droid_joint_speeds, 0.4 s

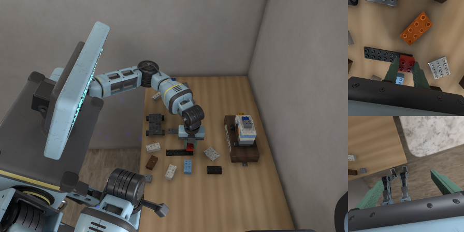R joints 151 52 -91 124 -61 98 -106, 377 -211 295, 0 0 -100, 0 -100 0, 110. L joints 108 45 -85 97 -99 87 -36, 533 241 49, -1 0 -100, 100 3 -1, 30. Torso joints 360. Base. Camera 502 -498 1066, -4 67 -74, 100 6 0

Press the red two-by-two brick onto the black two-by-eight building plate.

[0.00, 0.00, 0.00, 0.00, 0.00, 0.00, 0.00, 0.00, -0.01, -0.04, -0.01, -0.02, -0.03, -0.01, 0.13, 1.00, 0.000, 0.000, 0.000, 0.000]
